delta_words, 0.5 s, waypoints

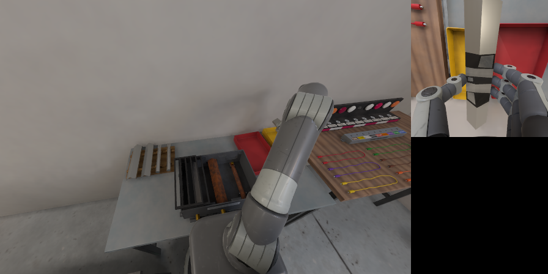R 524 610 626, 4 100 0, -98 4 -19, 50, tips 0 -39 175, 30 35 178, 0 35 178, -30 35 178. Base. Camera 789, 0 72 70, 100 0 0

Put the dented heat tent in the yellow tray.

R right 76 down 66 away 48 tipaway 0 close 15t500528492i500483496m500483496r500483496 B500500500
